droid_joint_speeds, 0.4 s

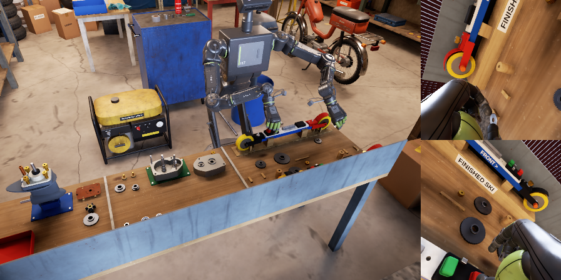R joints 47 16 -56 104 16 -99 56, 499 -37 124, -1 -6 -100, 100 0 -1, 23, tips 15 21 124, 15 73 125, 7 43 74, -10 40 66, -21 39 59. L joints 61 53 -73 94 32 -64 31, 579 337 107, 8 41 -91, -98 20 0, 6, tips 18 -31 107, 18 -61 108, 6 -44 67, -10 -42 60, -21 -40 54. Torso joints 440. Base. Camera 1565 -801 1089, -72 28 -64, 35 94 1

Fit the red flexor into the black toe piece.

[-0.04, 0.07, 0.03, 0.12, 0.06, 0.04, -0.05, 0.76, 0.000, 0.000, 0.000, 0.000, 0.000, 0.000, 0.000, 0.000, 0.000, 0.000, 0.000, 0.000, 0.000, 0.000, 0.000, 0.00, 0.00, 0.00, 0.00, 0.00, 0.00, 0.00, 0.97, 0.000, 0.000, 0.000, 0.000, 0.000, 0.000, 0.000, 0.000, 0.000, 0.000, 0.000, 0.000, 0.000, 0.000, 0.000, 0.000, 0.000, 0.000, 0.000]
